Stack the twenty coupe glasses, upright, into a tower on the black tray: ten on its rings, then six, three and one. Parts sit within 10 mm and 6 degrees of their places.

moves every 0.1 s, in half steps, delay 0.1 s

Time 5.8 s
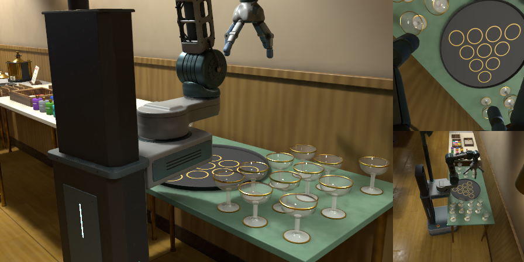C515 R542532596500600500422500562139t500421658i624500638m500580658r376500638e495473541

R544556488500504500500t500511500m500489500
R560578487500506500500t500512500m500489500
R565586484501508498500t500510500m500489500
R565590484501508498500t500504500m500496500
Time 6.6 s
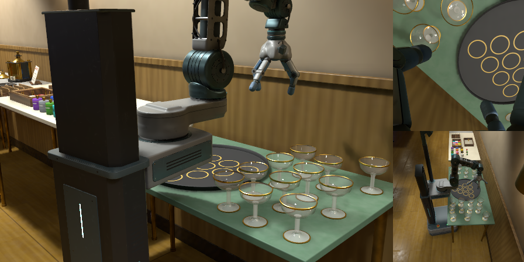C515 R566566590499600500428499570103t500440658i624500638m500562658r376500638e514473549

R563594485501510498500t500499500
R561594485501508498500
R561594485501508498500
R558590486501508498500
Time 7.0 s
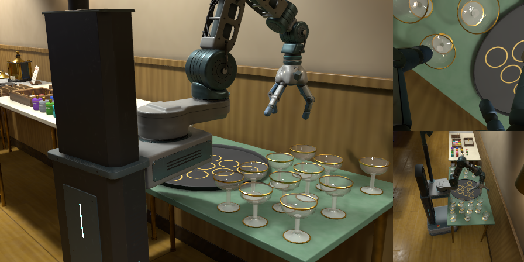C515 R579585586499600500432499574103t500439658i624500638m500561658r376500638e530478556

R553582488
R541564491
R527542494501502498500
R512520498
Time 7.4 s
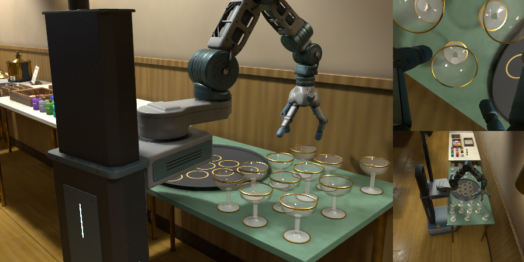C515 R588599584499600500434499575103t500439658i624500638m500561658r376500638e543484559

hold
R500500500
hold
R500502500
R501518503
